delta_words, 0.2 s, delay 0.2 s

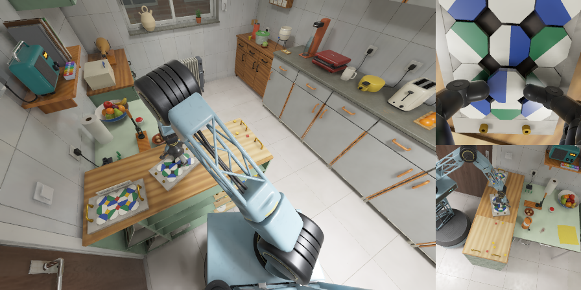R -255 865 550, 0 100 0, -74 0 67, 43, tips 0 -37 158, 30 106 171, 0 30 159, -30 110 169. Base. Camera 907, 0 79 62, 100 0 0

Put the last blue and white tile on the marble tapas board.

R down 5 tipaway 0 close 15t500502499i500502499m500496499r500505496 B500500500
